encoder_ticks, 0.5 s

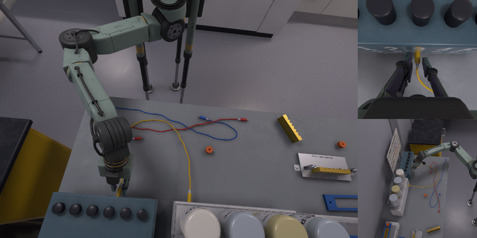R joints 67 98 -81 92 79 -80 38, 833 -229 72, 41 -16 -90, -22 -97 7, 23. Torso joints 616. Base. Camera 887 -87 697, -39 12 -91, 14 99 7
2811,3159,1121,3092,2949,1135,2479,23,616,0,0,2048

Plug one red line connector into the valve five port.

2901,3166,1190,3200,2986,1162,2380,23,614,0,0,2048
